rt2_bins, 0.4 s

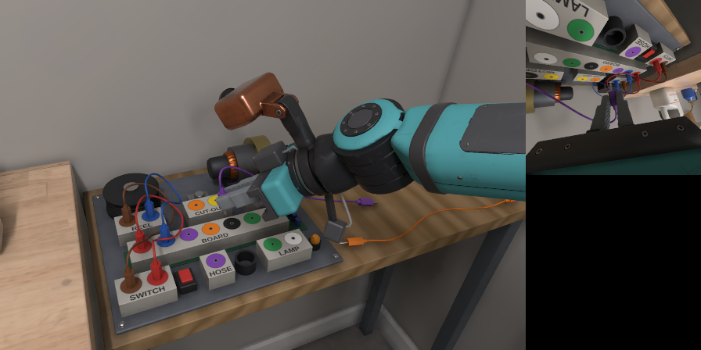R 504 354 104, 42 69 -58, -85 52 0, 13. Camera 52 408 461, 80 -18 -57, -18 -98 5

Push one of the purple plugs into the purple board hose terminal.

0 132 157 107 143 119 133 254
